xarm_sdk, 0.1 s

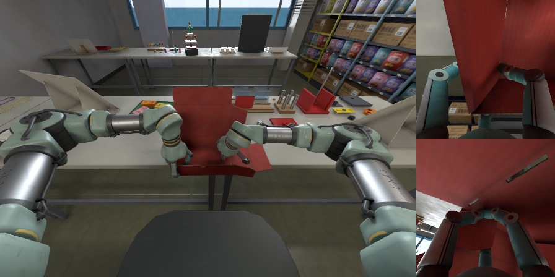R 551 -71 15, 48 14 -87, -27 96 1, 0, tips 0 -8 143, 3 1 143, -10 5 145. L 451 124 27, 0 0 -100, 51 -86 0, 51, tips 0 33 145, 30 -18 145, -28 -16 145. Base. Head 0 42. Camera 106 0 507, 74 0 -68, 0 -100 0
right.set_servo_cartesian([550.8, -70.9, 14.5, 179.6, 29.9, -164.3])
right.set_gripper_position(0)
right.move_thumb(0.0, -7.7, 142.6)
right.move_index(2.9, 0.8, 142.8)
right.move_middle(-9.7, 5.0, 145.0)
left.set_servo_cartesian([450.8, 124.3, 26.8, 179.9, 0.0, 30.8])
left.set_gripper_position(304)
left.move_thumb(0.0, 33.1, 145.4)
left.move_index(29.6, -18.2, 145.4)
left.move_middle(-28.2, -16.1, 145.3)
base.move(0.0, 0.0, 0.0)
head.move(0.0, 42.5)

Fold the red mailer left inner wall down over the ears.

right.set_servo_cartesian([547.3, -72.6, -2.9, 179.0, 28.2, -164.7])
right.set_gripper_position(204)
right.move_thumb(0.0, 15.9, 126.5)
right.move_index(-27.5, -16.0, 113.1)
right.move_middle(23.6, -13.8, 114.3)
left.set_servo_cartesian([447.7, 128.5, 20.6, 180.1, -0.1, 30.8])
left.set_gripper_position(187)
left.move_thumb(0.0, 24.1, 143.4)
left.move_index(18.6, -10.2, 142.4)
left.move_middle(-20.2, -12.1, 143.3)
